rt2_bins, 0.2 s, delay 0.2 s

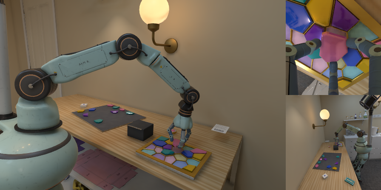R 451 -397 64, -1 14 -99, 8 -99 -14, 53, tips 0 -33 146, 31 17 146, -30 17 146. Base. Camera -320 -722 493, 79 57 -23, 59 -81 2

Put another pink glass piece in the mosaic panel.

0 128 128 126 128 128 128 187 128 128 128 128 128 128 128 128 128 128 128 128
